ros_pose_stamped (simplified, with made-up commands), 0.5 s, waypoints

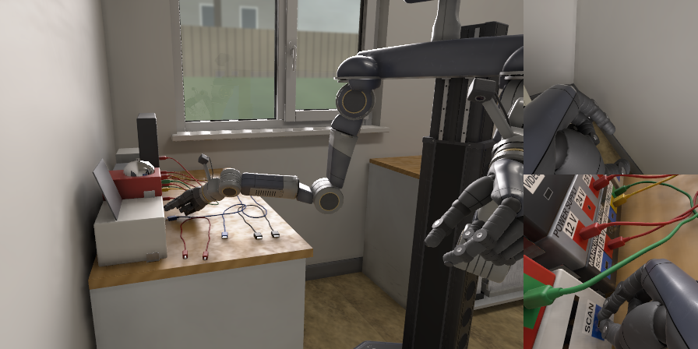R 489 -618 800, 85 -33 -40, -45 -86 -24, 0, tips 13 41 123, 20 50 124, 7 44 64, -10 43 58, -21 41 52. L 526 265 996, 56 -47 -68, -65 -76 -1, 18, tips 15 -24 124, 15 -71 125, 6 -43 74, -10 -40 66, -21 -39 60. Base. Camera 934 437 1175, -60 -76 -23, -78 62 0
right_pose: {position: {x: 0.4890, y: -0.6177, z: 0.8004}, orientation: {x: 0.794, y: -0.263, z: 0.547, w: 0.030}}
right_gripper: {position: 0.0000}
right_thumb: {thumb_x: 0.0131, thumb_y: 0.0412, thumb_z: 0.1225}
right_index: {index_x: 0.0202, index_y: 0.0500, index_z: 0.1239}
right_middle: {middle_x: 0.0068, middle_y: 0.0442, middle_z: 0.0640}
right_ring: {ring_x: -0.0102, ring_y: 0.0426, ring_z: 0.0575}
right_little: {little_x: -0.0214, little_y: 0.0411, little_z: 0.0524}
left_pose: {position: {x: 0.5261, y: 0.2653, z: 0.9956}, orientation: {x: 0.861, y: -0.318, z: 0.374, w: 0.134}}
left_gripper: {position: 0.0184}
left_thumb: {thumb_x: 0.0151, thumb_y: -0.0236, thumb_z: 0.1240}
left_index: {index_x: 0.0149, index_y: -0.0706, index_z: 0.1252}
left_middle: {middle_x: 0.0064, middle_y: -0.0434, middle_z: 0.0742}
left_ring: {ring_x: -0.0096, ring_y: -0.0401, ring_z: 0.0659}
left_little: {little_x: -0.0210, little_y: -0.0394, little_z: 0.0598}
base: {forward: 0.0000, left: 0.0000, turn_left: 0.000}

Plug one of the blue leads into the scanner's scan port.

right_pose: {position: {x: 0.4681, y: -0.6090, z: 0.7997}, orientation: {x: 0.840, y: -0.222, z: 0.493, w: 0.044}}
right_gripper: {position: 0.0185}
right_thumb: {thumb_x: 0.0151, thumb_y: 0.0232, thumb_z: 0.1245}
right_index: {index_x: 0.0152, index_y: 0.0700, index_z: 0.1259}
right_middle: {middle_x: 0.0066, middle_y: 0.0436, middle_z: 0.0737}
right_ring: {ring_x: -0.0102, ring_y: 0.0414, ring_z: 0.0648}
right_little: {little_x: -0.0211, little_y: 0.0397, little_z: 0.0590}
left_pose: {position: {x: 0.5261, y: 0.2654, z: 0.9954}, orientation: {x: 0.861, y: -0.318, z: 0.374, w: 0.134}}
left_gripper: {position: 0.0186}
left_thumb: {thumb_x: 0.0150, thumb_y: -0.0236, thumb_z: 0.1240}
left_index: {index_x: 0.0148, index_y: -0.0709, index_z: 0.1249}
left_middle: {middle_x: 0.0064, middle_y: -0.0435, middle_z: 0.0745}
left_ring: {ring_x: -0.0097, ring_y: -0.0404, ring_z: 0.0652}
left_little: {little_x: -0.0208, little_y: -0.0394, little_z: 0.0600}
base: {forward: -0.0002, left: 0.0001, turn_left: 0.000}
